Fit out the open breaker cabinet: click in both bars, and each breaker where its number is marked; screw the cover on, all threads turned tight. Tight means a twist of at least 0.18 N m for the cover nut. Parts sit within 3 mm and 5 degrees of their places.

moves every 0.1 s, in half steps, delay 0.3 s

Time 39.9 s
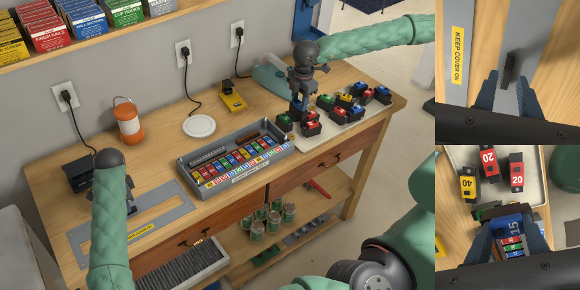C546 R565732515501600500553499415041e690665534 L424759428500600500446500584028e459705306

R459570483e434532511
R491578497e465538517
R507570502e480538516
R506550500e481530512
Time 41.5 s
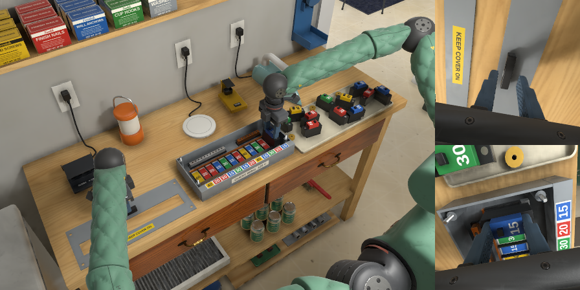C546 R548756507500600500554500416041e669673537 L424759428500600500446500584028e459705306

hold
hold
R504514501
R502502501500500500510
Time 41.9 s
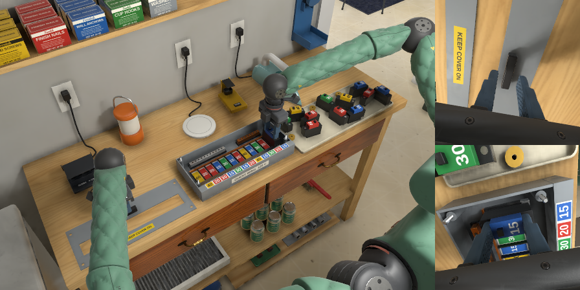C546 R548756507500600500554500416041e668674537 L424759428500600500446500584028e459705306

R504498501500500500508e489500499
hold
hold
R503492497
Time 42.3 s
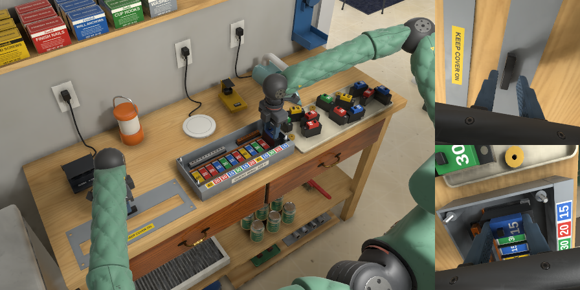C546 R548756507500600500554500416042e668673537 L424759428500600500446500584028e459705306

R503472497
R506450498500504500507
R525440505500526500500
R547444511500554500500e538466487
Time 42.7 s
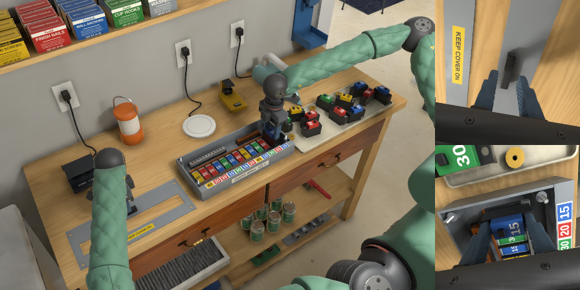C546 R548754507500600500554500416049e669672536 L424759428500600500446500584028e459705306

R565462516501576502500e554464486
R572486518501586502500e557472487
R574502518500590500500e555478490
R575504519499594498500e557480489
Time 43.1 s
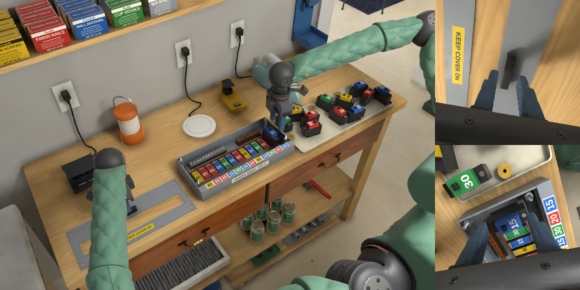C546 R556744509500600500521500402056e679665533 L424759428500600500446500584028e459705306

R575506519500592500500e555482488
R577508519500594500500e558482485
R576510517500592500500e554484484
R570510517500586500500e546488486
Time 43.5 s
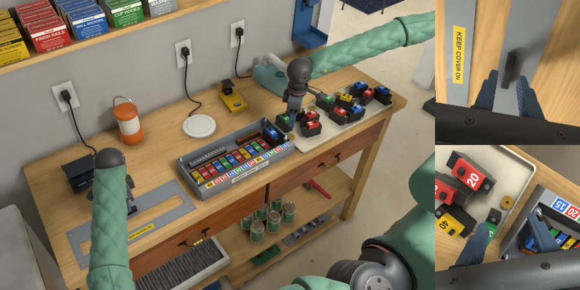C546 R571745514500600500456500410056e694659530 L424759428500600500446500584028e459705306

R556508514500570500500e538502495
R540506509499548498500e527528513
R523502506499526498500e511532517
Re495514510
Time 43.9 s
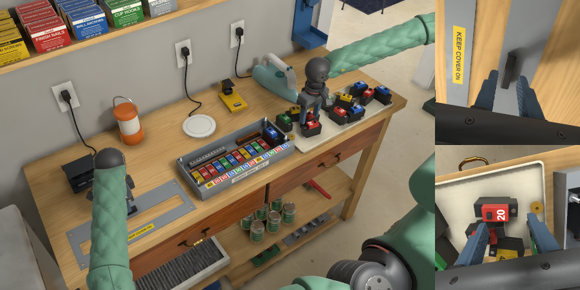C546 R585747517499600500412500452056e708657527 L424759428500600500446500584028e459705306

R502498499500500500500
hold
hold
R504498499
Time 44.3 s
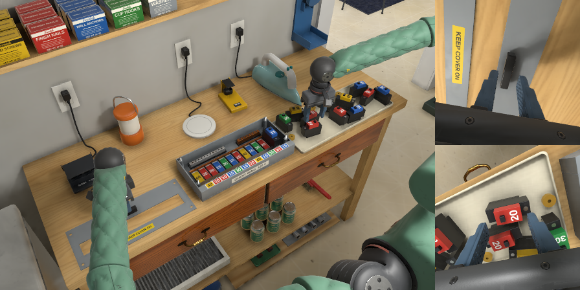C546 R588748518500600500407500463056e710660528 L424759428500600500446500584028e459705306

hold
R504498499
hold
hold
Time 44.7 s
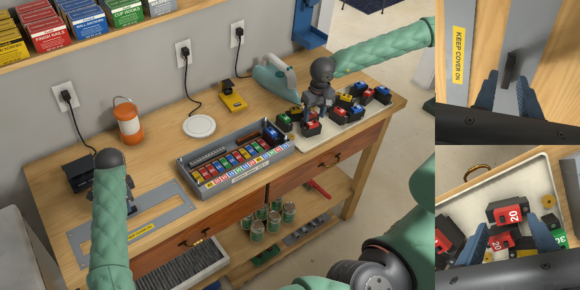C546 R588748518500600500407500463056e711660528 L424759428500600500446500584028e459705306

R503518497
R503538497
R501542498
R502532499501500502476
R502518499
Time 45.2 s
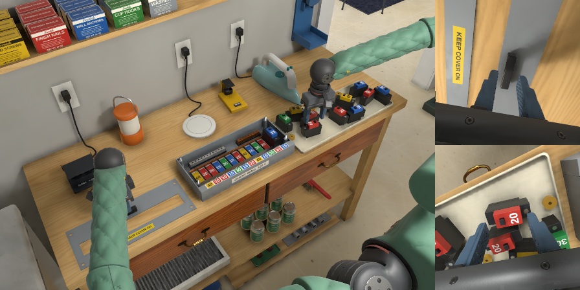C546 R588752517500600500407500462056e710662530 L424759428500600500446500584028e459705306

R504504499500500500500
hold
R502494499
R502474499
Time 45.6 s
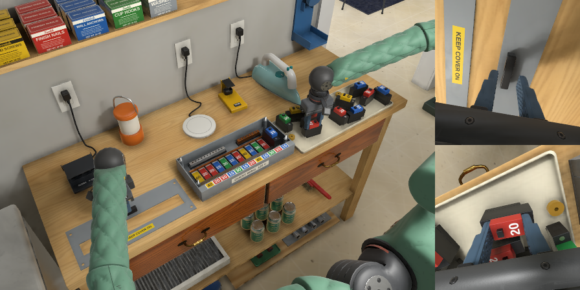C546 R588757517500600500407500462041e709664531 L424759428500600500446500584028e459705306

R502446499e497482490
R504416499e503470482
R499398496500496500500e501468481
R479408492500472500500e477480492
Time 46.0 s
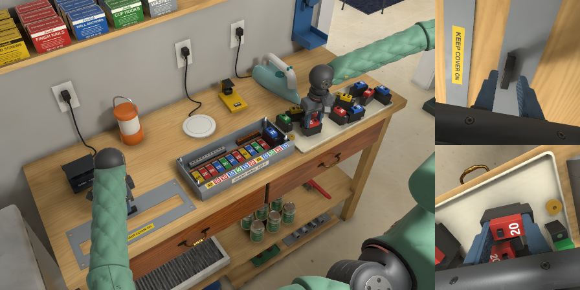C546 R588752518500600500407500462041e710662529 L424759428500600500446500584028e459705306

R452430485500446500500e447492505
R434462480500428500500e422504517
R424486477500416500500e411516522
R424498475500414500500e409522523
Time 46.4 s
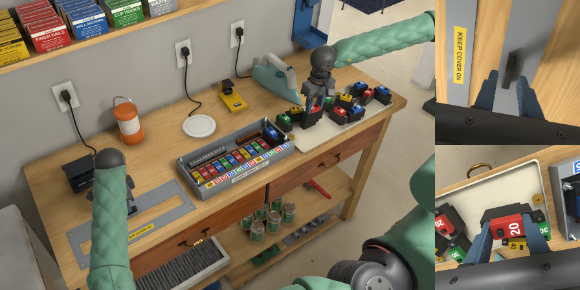C546 R583733516500600500417500444041e707656527 L424759428500600500446500584028e459705306

R424498475501412502500e406526522
R423496473499410502500e406528520
R424496475499410502500e405532518
R422498475500410500500e402534515
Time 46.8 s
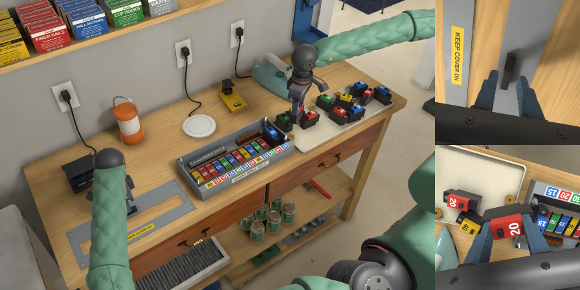C546 R566732511501600500466501406041e690659530 L424759428500600500446500584028e459705306

R424502475500414500500e403536512
R437524479501428502500e418542512
R454548485501444502500e433546514
R477568492501468502500e450548515
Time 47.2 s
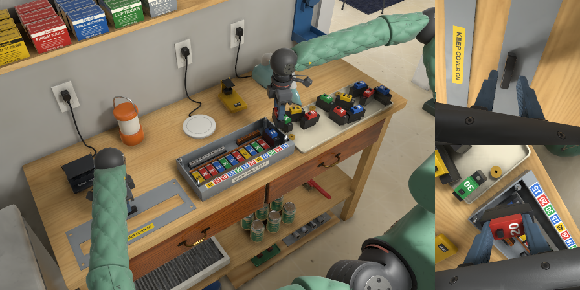C546 R548732505501600500531500405041e672665533 L424759428500600500446500584028e459705306

R495574497e469544515
R504568499e479538513
R504548499500500500500e479530508
R503526497e483520505
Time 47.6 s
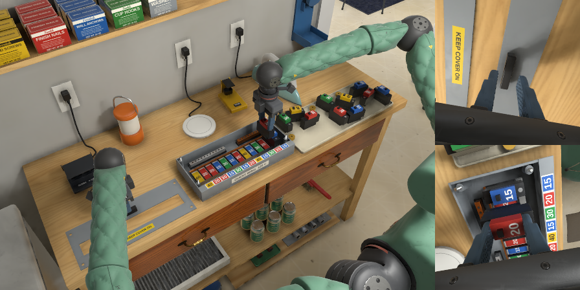C546 R542746503500600500554500416041e664673536 L424759428500600500446500584028e459705306

hold
hold
hold
hold
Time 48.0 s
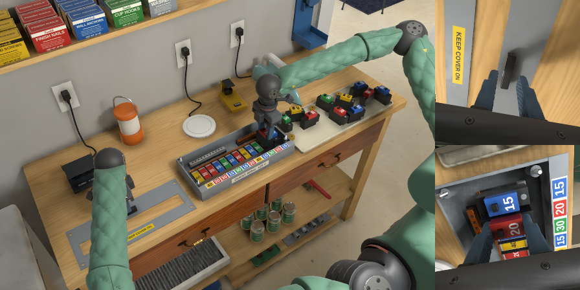C546 R542753503500600500554500416041e662676537 L424759428500600500446500584028e459705306

hold
R502496501
hold
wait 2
R504500499
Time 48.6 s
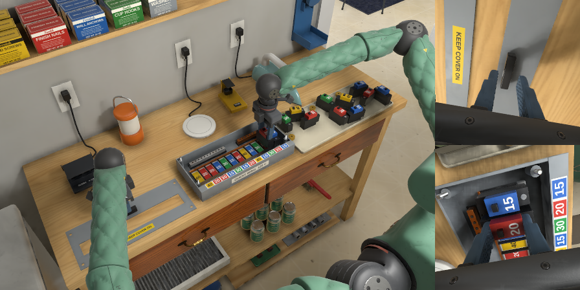C546 R542753503500600500554500416041e663676537 L424759428500600500446500584028e459705306

R504504499
R504510501
R502516501
R502520499
R502520499
